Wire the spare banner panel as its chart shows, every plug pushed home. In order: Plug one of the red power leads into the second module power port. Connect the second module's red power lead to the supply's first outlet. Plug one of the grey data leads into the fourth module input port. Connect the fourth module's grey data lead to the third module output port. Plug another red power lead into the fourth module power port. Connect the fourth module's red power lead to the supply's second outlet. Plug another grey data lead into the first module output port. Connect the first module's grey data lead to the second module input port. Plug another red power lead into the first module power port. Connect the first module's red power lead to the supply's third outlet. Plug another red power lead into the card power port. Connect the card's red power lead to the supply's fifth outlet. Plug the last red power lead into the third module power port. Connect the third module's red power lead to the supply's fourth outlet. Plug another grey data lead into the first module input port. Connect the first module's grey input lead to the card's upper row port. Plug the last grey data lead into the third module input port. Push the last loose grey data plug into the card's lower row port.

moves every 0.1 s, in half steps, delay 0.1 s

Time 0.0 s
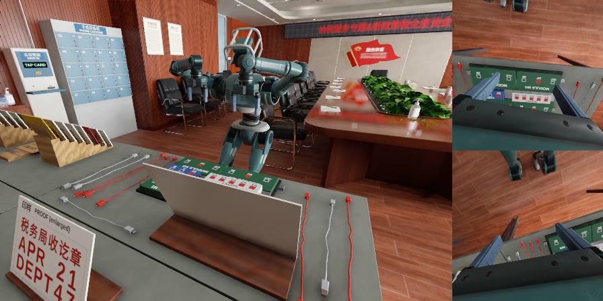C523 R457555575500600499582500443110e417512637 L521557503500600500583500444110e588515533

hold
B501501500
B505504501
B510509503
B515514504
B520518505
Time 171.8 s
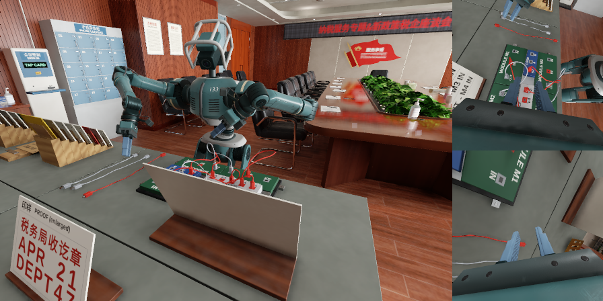C523 R391591451492587452533457416033e366521542 L489563445435569533545499589030e580547472

R391558473522438538500
R399564474520438537500
R407568476519442533500
R420566480519448529500
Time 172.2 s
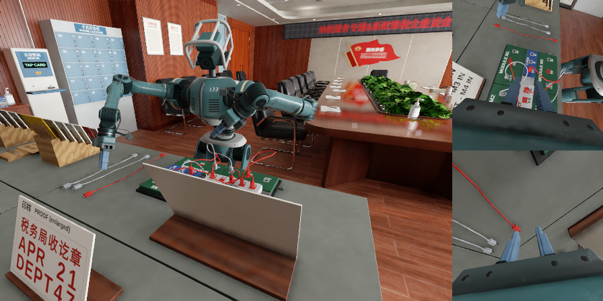C523 R368604445487591461574482435033e366533536 L489563445435569533545499589030e580547472

R446550486515460521500
R466534490510472516500
R483516493503486509500
hold
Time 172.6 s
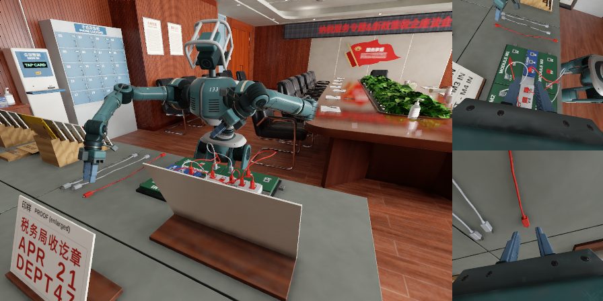C523 R358614442484593466589499455033e369540532 L489563445435569533545499589030e580547472

hold
R502498501500500500500
R500500500
R499506498495502503500
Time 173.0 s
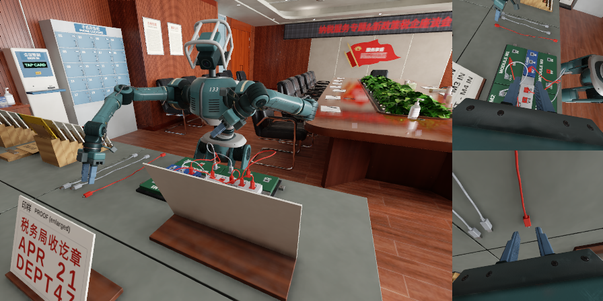C523 R357614442483592466590500456033e369540532 L489563445435569533545499589030e580547472

R499512496488502507500
R497522495477504514500e487502517
R496530493467504519500e480516523
R497534491463504518500e478536523
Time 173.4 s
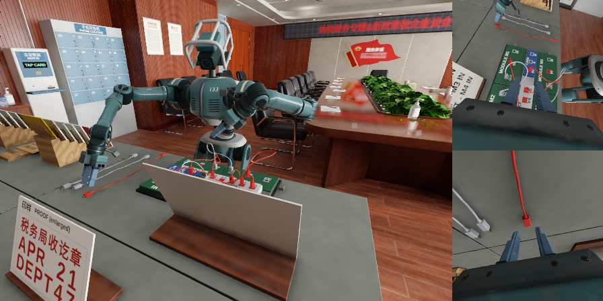C523 R357619441473582450588501453033e366541535 L489563445435569533545499589030e580547472

R499532489466504517500
R500528494475504513500
R499524496485502508500
R499516498
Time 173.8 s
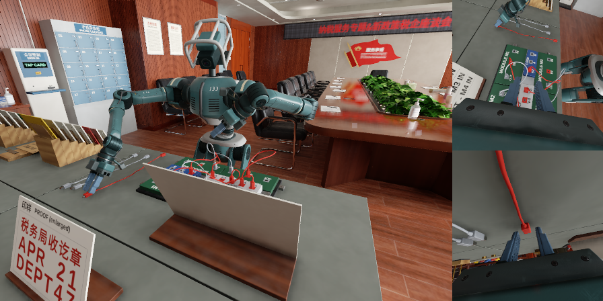C523 R357624439466572439587500451033e364548537 L489563445435569533545499589030e580547472

R498512499498500501467
hold
hold
hold
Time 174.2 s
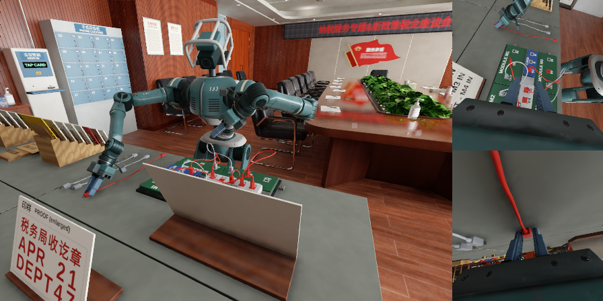C523 R357626439466571438587500451015e364549537 L489563445435569533545499589030e580547472

hold
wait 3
R502492501
R504482501499500498500
R510464503500502492500
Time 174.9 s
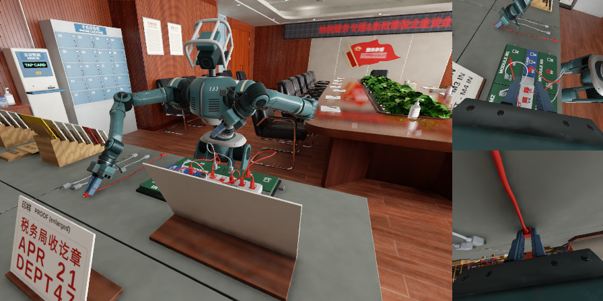C523 R357625439466571438587500451015e364548538 L489563445435569533545499589030e580547472

R519450508500506485500
R535434517499508475500
R547426523500510466500
R555420525501512463500
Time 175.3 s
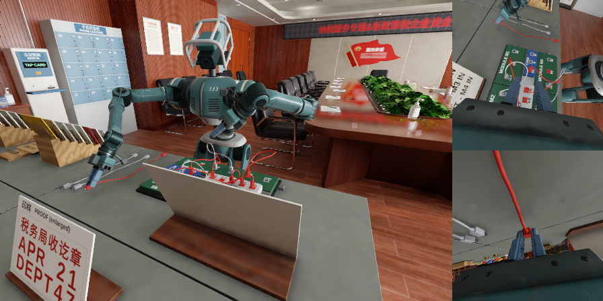C523 R362613442473574439584488448015e361540543 L489563445435569534545499589030e580547472

R561420527503512463500
R562418529503512463500
R562418529504512466500e494462527
R562420529506512466500e497462524
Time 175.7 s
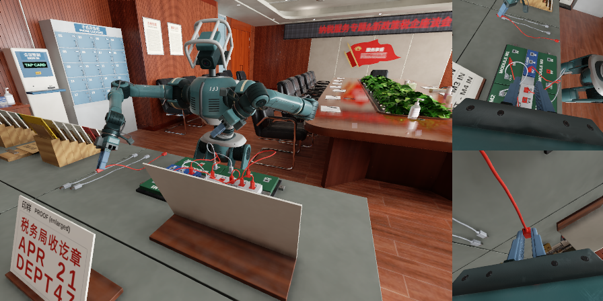C523 R374596448488580442573467440014e358532550 L489563445435569534545499589030e580547472

R566422530506512466500e497468522
R571430534509514465500e499472518
R577442536509514465500e500478513
R586456541512516462500e501484511
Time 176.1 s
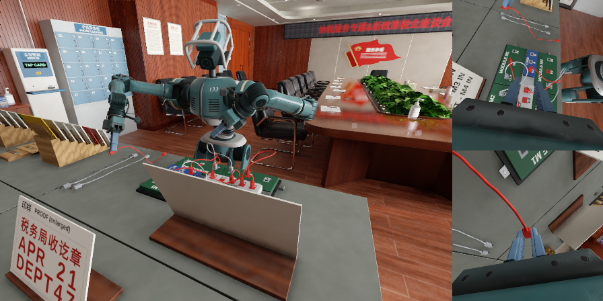C523 R391579456505585447555453431014e358526553 L489563445435569533545499589030e580547472

R591470544514516460500e500490508
R594482547517516459500e501492504
R600488549517518459500e499498502
R600492549518518460500e501502496
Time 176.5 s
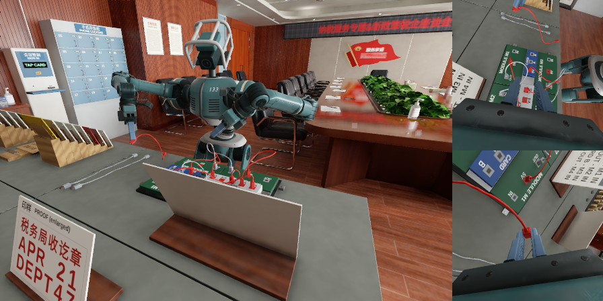C523 R411574466524586454532449420015e358524555 L489563445435569533545499589030e580547472

R600492549522518461500e502500492
R600492549524518461500e505498489
R602490550526518462500e507498485
R600488549526516462500e510498482
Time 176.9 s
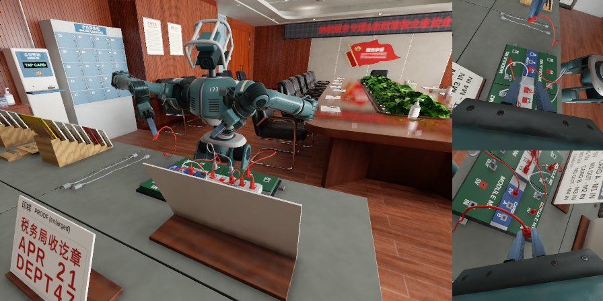C523 R429573475540584463510456411015e359524552 L489563445435569534545499589030e580547472

R599490551528516463500
R598494550529516465500
R598498550531514468500
R590510546530512469500
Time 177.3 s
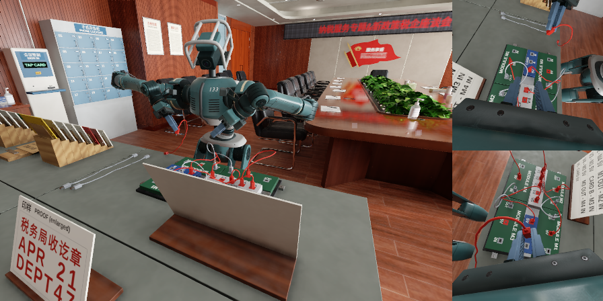C523 R450571486557578474490476404015e362524547 L489563445435569533545499589030e580547472

R580528541529512473500e514512467
R562552531523510480500e512520468
R540572520515506486500e511530470
R520590510509502492500
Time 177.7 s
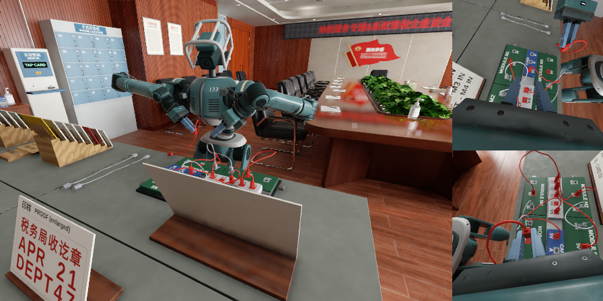C523 R465579493568571483480496402015e364528541 L489563445435569533545499589030e580547472

R506600506
R499602502
R498596499
R498582499
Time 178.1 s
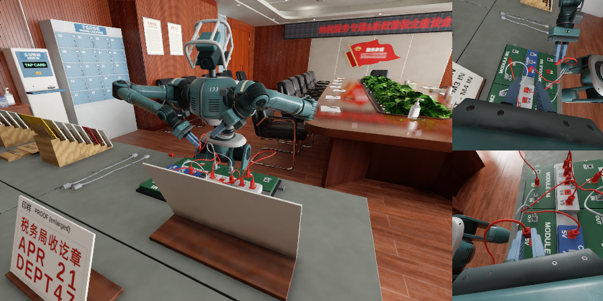C523 R466599494570570485480500402015e366539536 L489563445435569533545499589030e580547472

R500566500e512524483
R500544500e510512486
R500526500e504506493
R498512499e500508500
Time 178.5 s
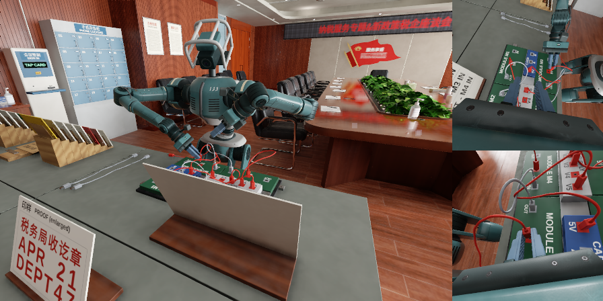C523 R466612494570570485480499402015e367543533 L489563445435569533545499589030e580547472

hold
hold
hold
hold
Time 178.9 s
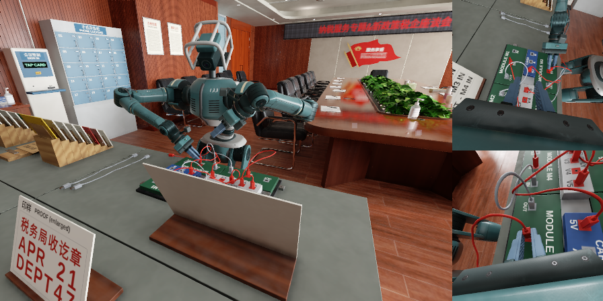C523 R466613494570570485480499402015e367543534 L489563445435569533545499589030e580548472

hold
R499502502499500498500
R499506502498500493500
R499508502498500493500
R500510500
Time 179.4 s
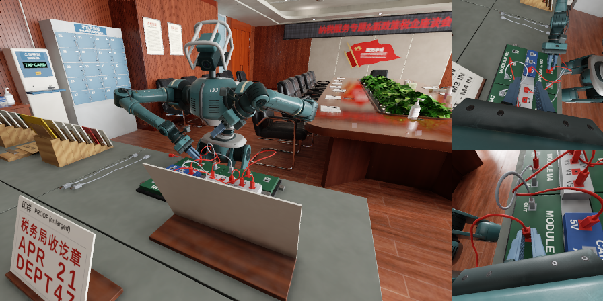C523 R466614494572567484480499402015e366546535 L489563445435569533545499589030e580548472

R500510500
R500512500
R499512502
R499514502
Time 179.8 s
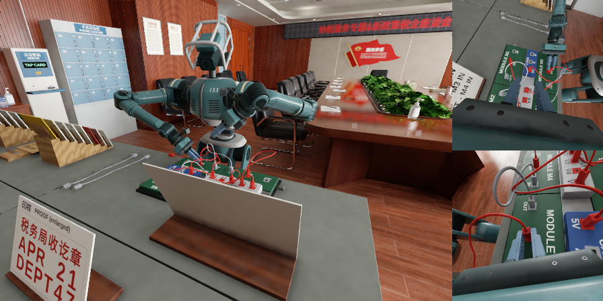C523 R466615494573567484479498402015e366548535 L489563445435569533545499589030e580548472

R498518501
R500520500
R500524500
R500528500
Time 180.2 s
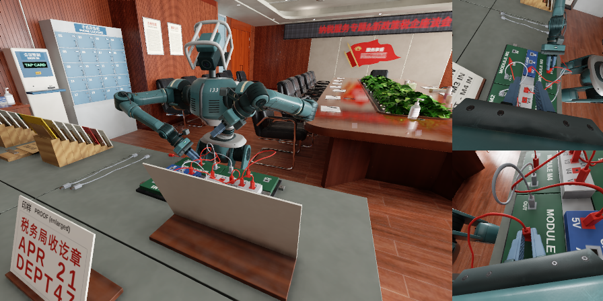C523 R466616494573566483479498402015e366549536 L489563446435569533545499589030e580548472

R500530500
R500528500
hold
hold
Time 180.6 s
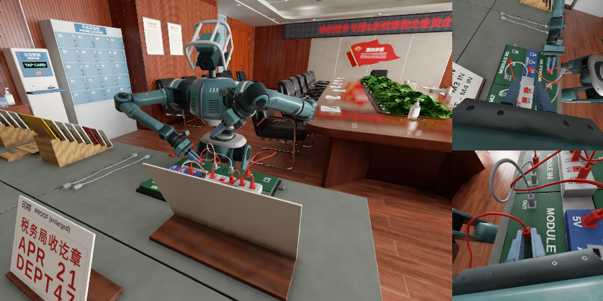C523 R466617494574565483479498402015e365550536 L489563446435569533545499589030e580548472

R500514500
R500504500504500507515
R499502502503500505500
hold
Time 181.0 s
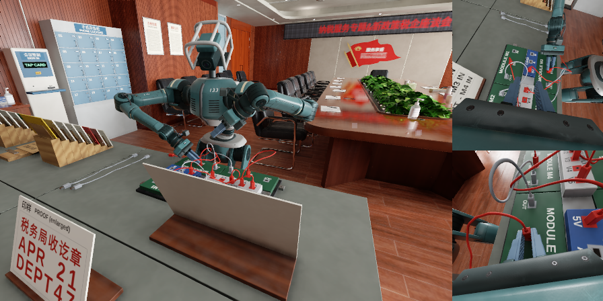C523 R466617494573567484479499402023e366549535 L489563445435569533545499589030e580548472

R500498500
R498496499
R494492500
R484482504
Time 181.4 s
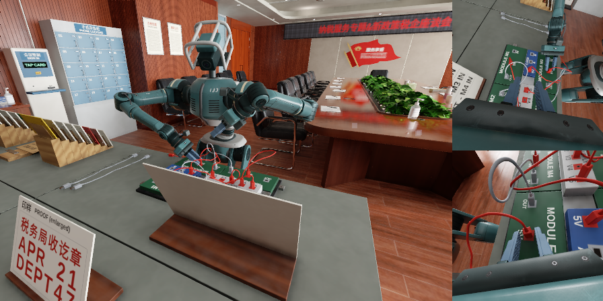C523 R466616494572567484479499402030e365549536 L489563445435569533545499589030e580548472

R469466507
R453450511
R438432512
R431422515499502502500e461470580
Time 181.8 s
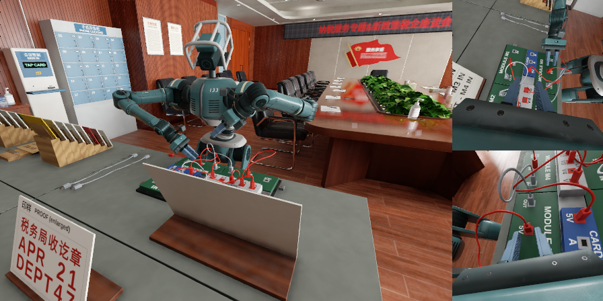C523 R456606497572567484479499402030e359546547 L489563445435569533545499589030e580548472

R428414512498506506500e467450580
R431408508499510510500e474444578
R432406503499516516500e485440571
R432406498497522522500e492438567
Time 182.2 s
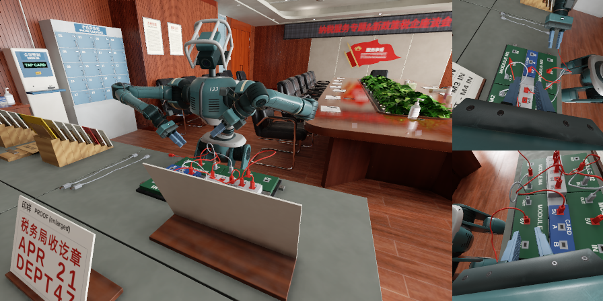C523 R443590498568571479474496404030e353535563 L489563445435569533545499589030e580547472

R426408496494528525500e499440566
R418418496494530527500e501452567
R406432494494532527500e501468565
R395446495494532527500e499484566
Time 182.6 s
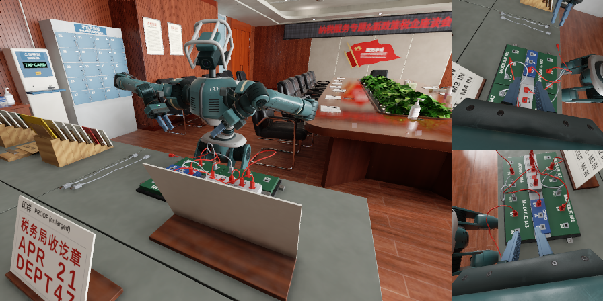C523 R424570498545581462454485412030e353525577 L489563445435569534545499589030e580547472

R382462496492532527500e499500565
R378480496491530524500e498514562
R374492495491532524500e498520556
R371496497490532526500e499522550
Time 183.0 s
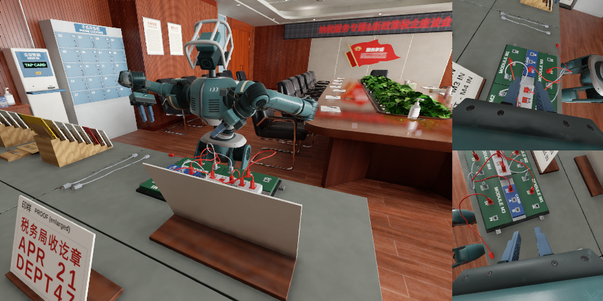C523 R403564497523584451441472424030e352527590 L489563445435569533545499589030e580547472

R367500497490532526500
R371500499488530526500
R382500498489528524500
R398500498490526520500
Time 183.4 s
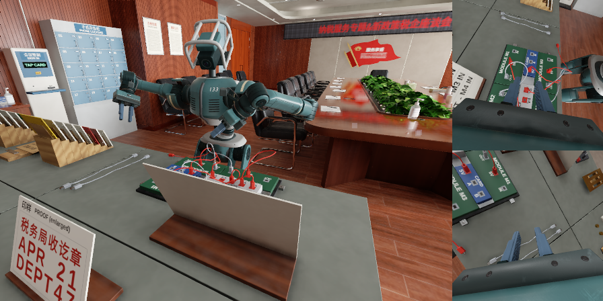C523 R376564497496581441433455442030e352533599 L489563445435569533545499589030e580547472

R425500498492518514500
R450500499495512511500
R477500499
hold
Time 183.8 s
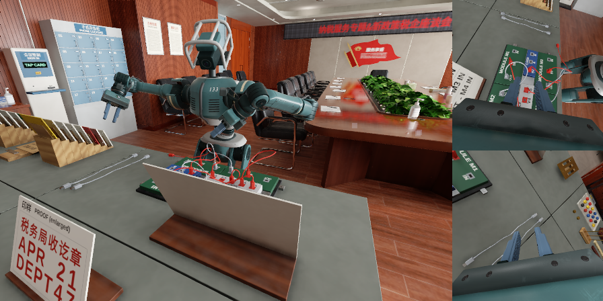C523 R361563496482577439431445452030e353535601 L489563445435569533545499589030e580547472

hold
hold
B498497499
B492492499
B484485500
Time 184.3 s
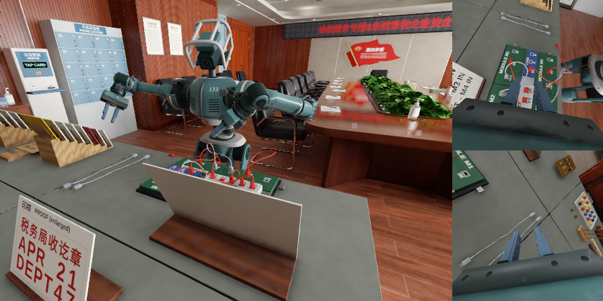C523 R361563497481577439431445452030e352535603 L488563446435569534546499589030e579547473

R499500504 B476477500
B470471500
B467468500
B466467500
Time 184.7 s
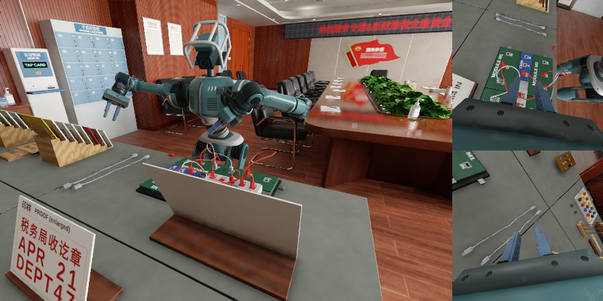C523 R357563511481577439431445452030e348535618 L484563460435569534546499589030e575547489

B468469500
B472473500
B478479500
B486486500
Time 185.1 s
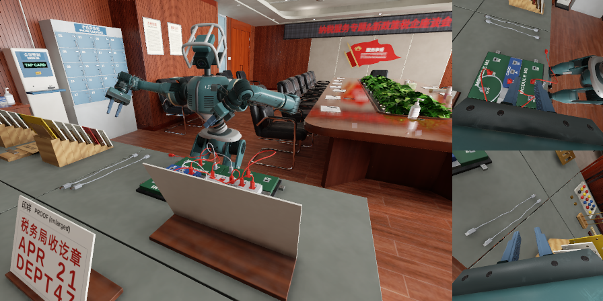C523 R351563528481577439431445453030e343535635 L479563477436569533546499589030e570547505

B494494500
hold
hold
hold
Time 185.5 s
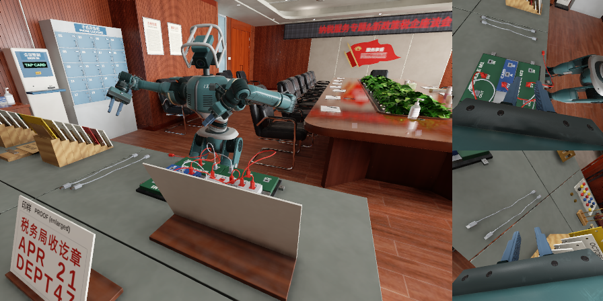C523 R351563532481577439431445452030e342535637 L478563480435569534545499589030e569547507

hold
hold
L491500508494506500503
L480500517485514502500
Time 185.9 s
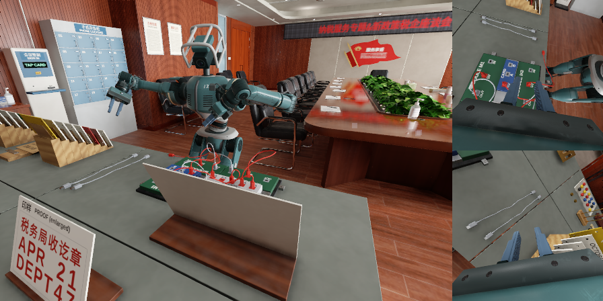C523 R351563532481577439431445453030e342535637 L477563481436569533547501588032e569547507

L465500533474526505500
L453502546463534505500
L441502555455544505500
L433502561451550504500
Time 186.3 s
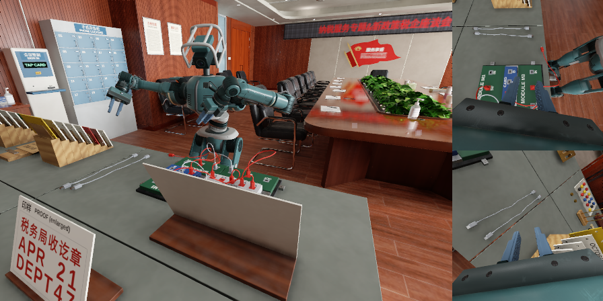C523 R351563532481577439431445453030e342535637 L468563490441575530566523572033e564547503

L430502565451554504500
L430502565453556504500
L432502565455556503500e427486463
L432504565456558501500e417480464
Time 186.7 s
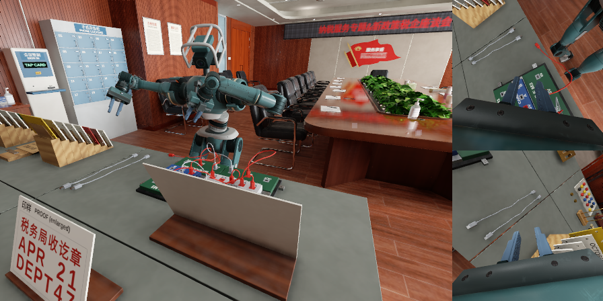C523 R351563532481577439431445453030e342535637 L453564503451584524586543529033e550545495

L435508564458558500500e411480469
L435514564460560500500e406484474
L438526561461562499500
L441538557461564497500
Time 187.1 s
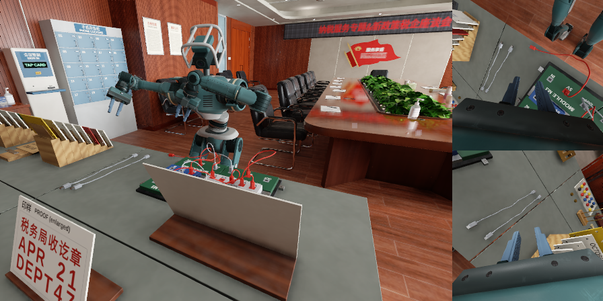C523 R351563532481577439431445453030e342535637 L438568518461591516586542470033e531542489

L446554553464564495500
L454566547466564494500
L463576539469564493500
L467580534471566491500
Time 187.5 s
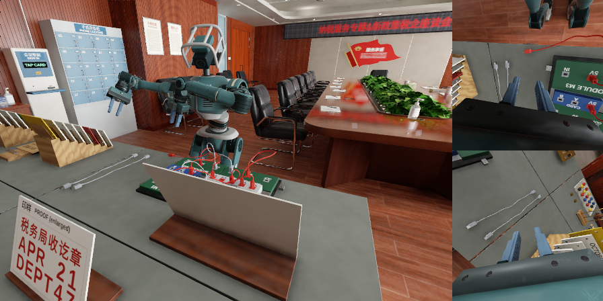C523 R351563532481577439431445453030e342535637 L429583527472596509562525426033e512544488

L470586529474568490500
L473588525474566490500
L479580521476562491500
L484570518480554490500
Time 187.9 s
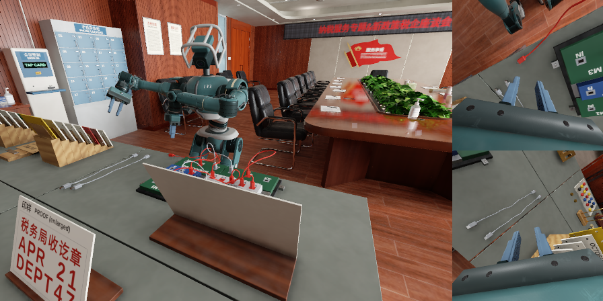C523 R351563532481577439431445453030e342535637 L424598531482598503527508404033e498549491

L488552513486540492500
L491536508491526495500
L497518503496514499500
hold
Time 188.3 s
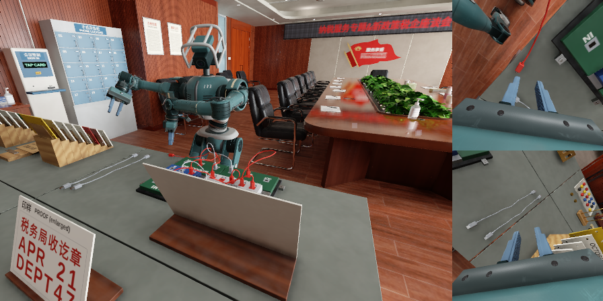C523 R351563532481577439431445453030e342535637 L422607533486599499506500400033e493551493

hold
L500498500
hold
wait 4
L498506499501502504500
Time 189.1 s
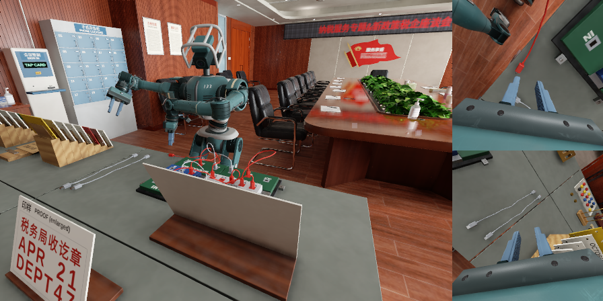C523 R351563532481577439431445453030e342535637 L422606533486599499506500400033e493551493

L497512503502506513500
L496522507503512524500
L495530511505518533500
L493536510505520537500
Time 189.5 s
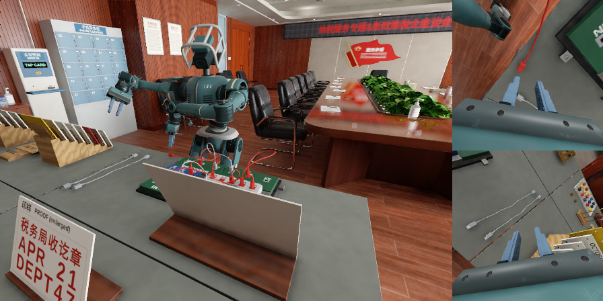C523 R351563532481577439431445453030e342535637 L421611534471596503498502400033e499556491

L492538512504522541500
L493536515504522541500
L495534515504522541500
L494534513505520537500
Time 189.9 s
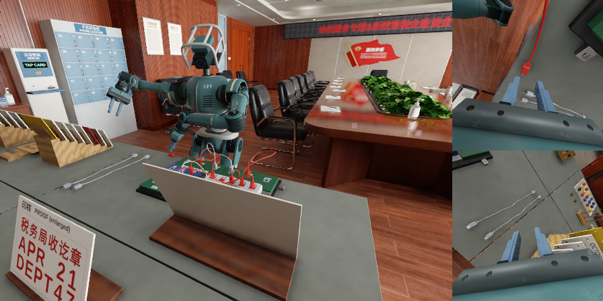C523 R351563532481577439431445453030e342535637 L420618537446583513481503402033e513567491

L497534511505518533500
L498530508503512524500
L499524504502506515500
L499518502
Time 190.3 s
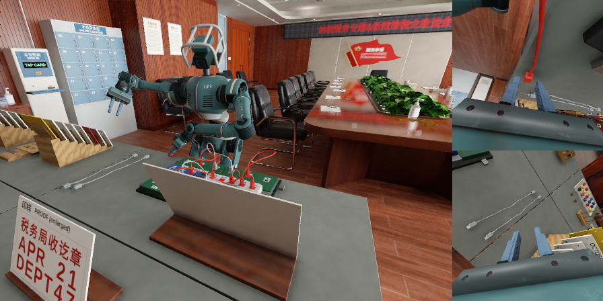C523 R351563532481577439431445453030e342535637 L419624539433572520472500404033e522575493

L502512501499500502467
L500506500500500500500
hold
hold
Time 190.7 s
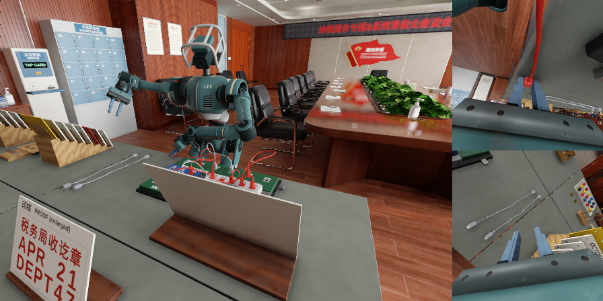C523 R351563532481577439431445453030e342535637 L419626539433571520471500404015e522576494

hold
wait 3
L500492500
L501484498501498498500
L504468493505492497500
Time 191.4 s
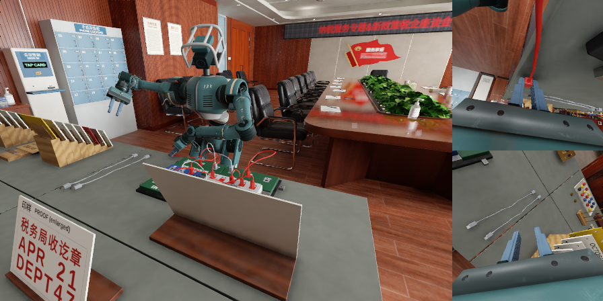C523 R351563532481577439431445453030e342535637 L419625539433571520472501404015e522575494

L510456486511482497500
L518446476523466494500
L522442469530454490500
L528440463537446488500
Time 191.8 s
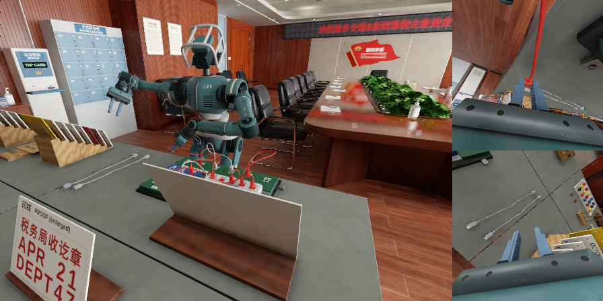C523 R351563532481577439431445453030e342535637 L423612534432572515499519402015e527572493

L532440457539442489500e542480500
L537444453540440491500e545476503
L538446451538440493500
L541448448540438493500
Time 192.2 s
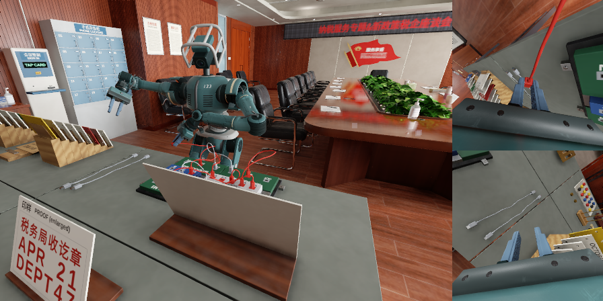C523 R351563532481577439431445453030e342535637 L431600524432573506541544420015e537568493

L544448444539438495500
L547448443539438497500
L547446441540438498500
L548446437540438500500
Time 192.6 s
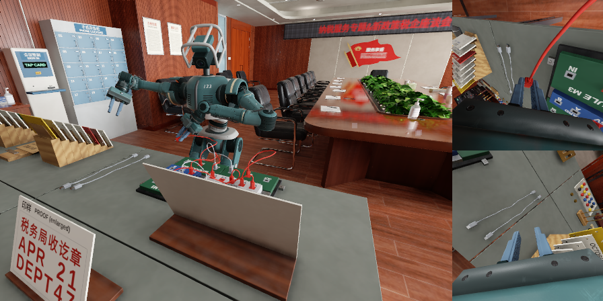C523 R351563532481577439431445453030e342535637 L441589512433575497570560461015e548563496

L551446436539438503500
L553444437538438505500
L553442437538438505500
L551442434538438505500
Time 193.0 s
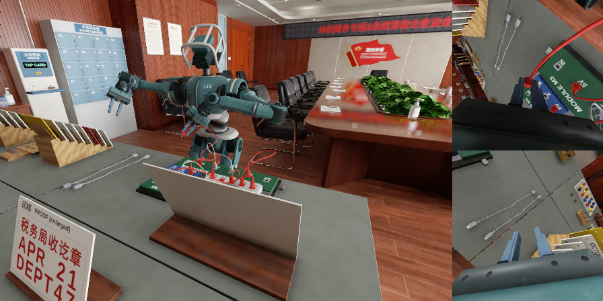C523 R351563532481577439431445453030e342535637 L452577498435575487573567513015e560556501

L551444434538438507500
L553444435537436509500
L553446435538436514500e536472526
L553454437535438515500
